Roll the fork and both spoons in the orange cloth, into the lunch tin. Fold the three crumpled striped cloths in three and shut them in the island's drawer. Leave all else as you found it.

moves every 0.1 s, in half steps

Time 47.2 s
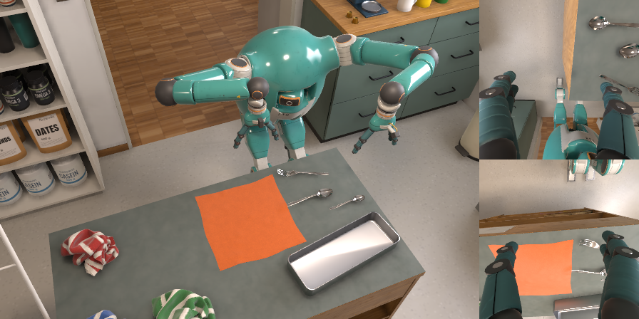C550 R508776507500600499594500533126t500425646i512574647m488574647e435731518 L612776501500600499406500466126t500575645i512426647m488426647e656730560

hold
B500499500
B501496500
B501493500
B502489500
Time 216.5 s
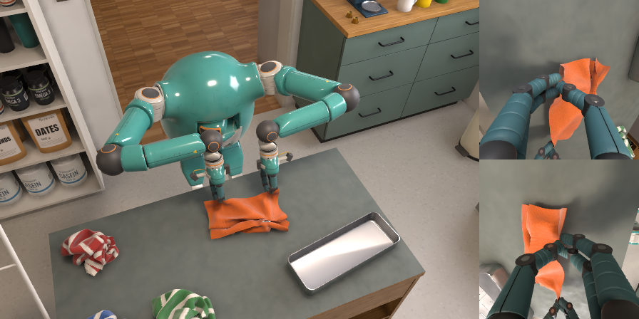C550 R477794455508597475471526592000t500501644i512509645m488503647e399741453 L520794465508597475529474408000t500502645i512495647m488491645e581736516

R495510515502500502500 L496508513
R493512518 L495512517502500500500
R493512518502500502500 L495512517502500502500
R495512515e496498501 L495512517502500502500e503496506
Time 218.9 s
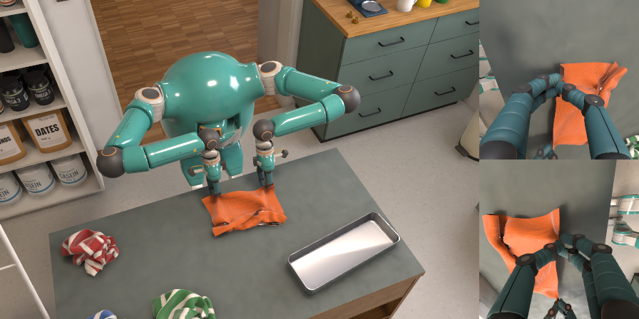C550 R473802466507598480471521593000t500501644i512509645m488503647e399744452 L517802476507598480529479407000t500502645i512495647m488491645e582737516

hold
hold
R504480489502498502500 L502480491502500502500
R508462476507498503500 L506462480505500503500
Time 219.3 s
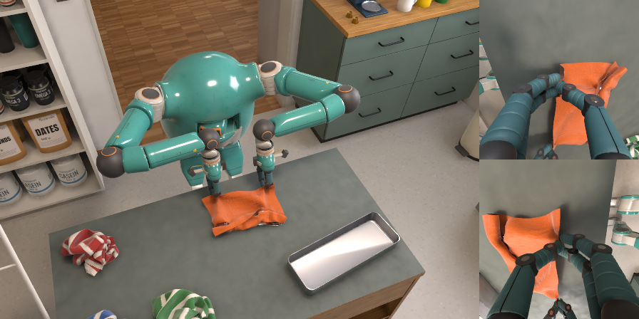C550 R474800465506598480470521593000t500501644i512509645m488503647e399743452 L518800475507598481530480407000t500502645i512495647m488491645e582737516

R509454472507498503500 L508454476505498503500
R509458472506498501500 L508458478505498503500
R509460474506498501500 L506460478504500501500
R510462476504498501500 L506462478506500501500
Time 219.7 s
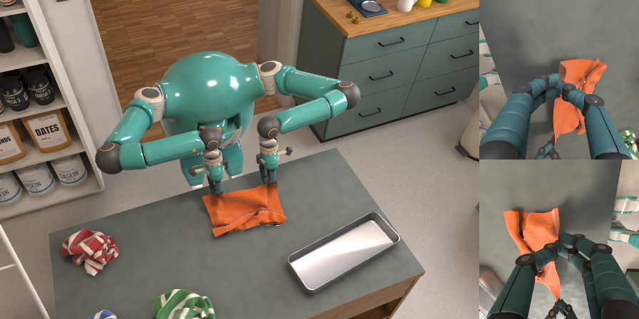C550 R476791459505599486469515594000t500501644i512509645m488503647e399740453 L519791471505599485531484406000t500502645i512495647m488491645e581734517

R508464478502500502500 L504464481504498501500
R506466478502500502500 L505466483
R506468480e505484503 L505468483
R506470480e507482503 L505470483e494484501
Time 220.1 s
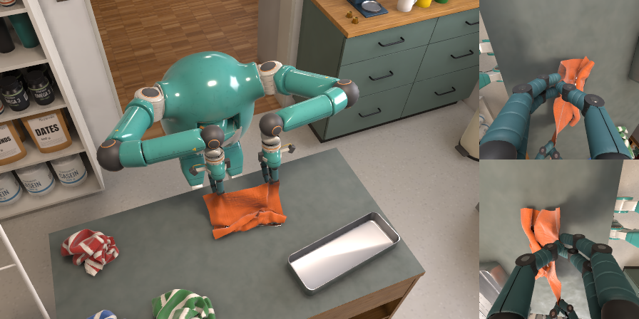C550 R477783455504599488468513594000t500501644i512509645m488503647e401736453 L520783467504599487532486406000t500502645i512495647m488491645e580731516

R506470480e505484503 L505470485
R506470480 L505468485
R506472480498498500500 L505472485
R507470482 L505472483500498500500
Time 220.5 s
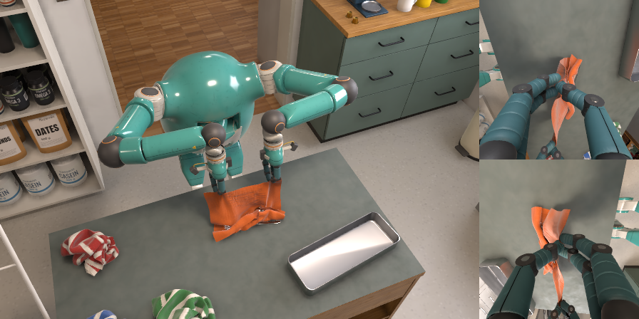C550 R479777451504599487468514594000t500501644i512509645m488503647e403733454 L522777463504599487532486406000t500502645i512495647m488491645e578728516

R507472482 L503472485
R505474483 L504472487
R505476485 L504474487
R506478487 L504476487
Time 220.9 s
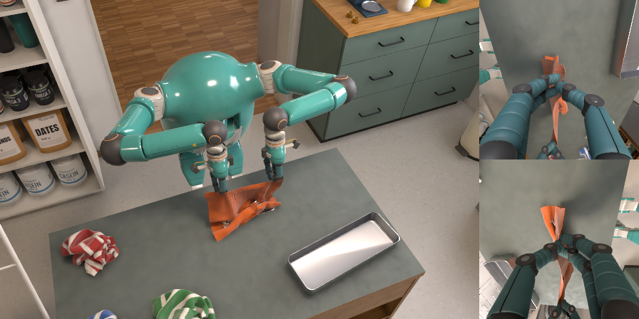C550 R480771447504599487467514594000t500501644i512509645m488503647e405731454 L522771460504599487532486406000t500502645i512495647m488491645e576726515

R506478487500498500500 L504478487
R504478487 L504480489
R504480487 L504482489
R504484489 L502484491500498500500
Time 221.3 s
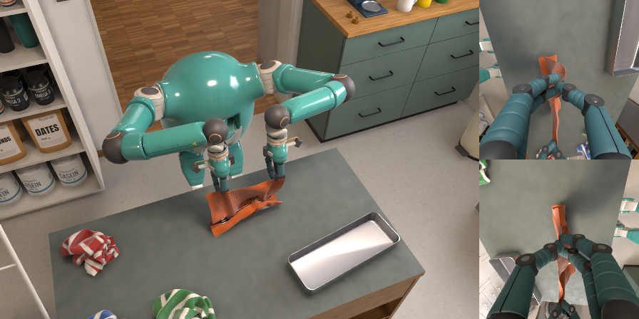C550 R481766444504599487467514593000t500501644i512509645m488503647e406730455 L523766458504599487532486406000t500502645i512495647m488491645e575725514

R503490493 L501490496
hold
hold
L500500500
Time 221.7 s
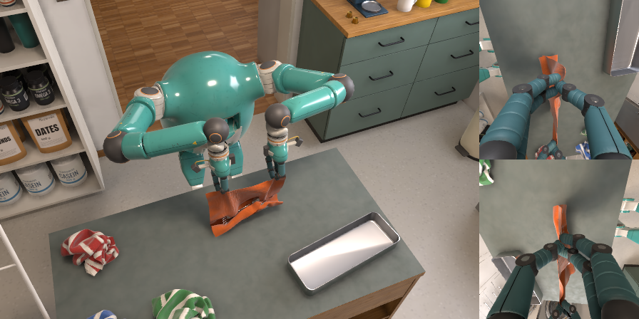C550 R481765443504599487467514593000t500501644i512509645m488503647e407729455 L523765457504599487533486407000t500502645i512495647m488491645e574724514

hold
hold
hold
hold
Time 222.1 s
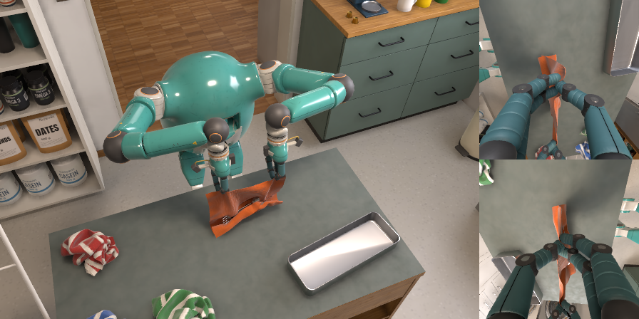C550 R481765443504599487467514593000t500501644i512509645m488503647e407729455 L523765457504599487533486407000t500502645i512495647m488491645e574724514

hold
hold
hold
hold
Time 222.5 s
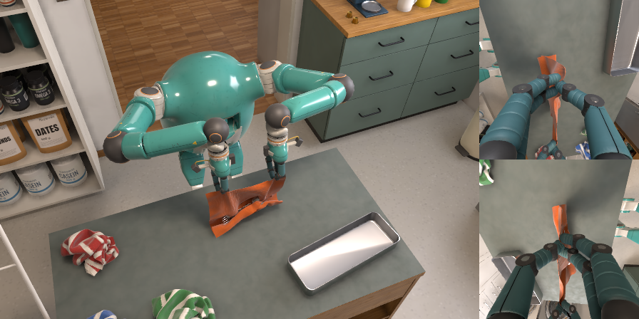C550 R481765443504599487467514593000t500501644i512509645m488503647e407729455 L523765457504599487533486407000t500502645i512495647m488491645e574724514

hold
R503508485502500500500 L504508487
R509518472504500501500 L508516476502500502500
R509524472504500501500 L510522476
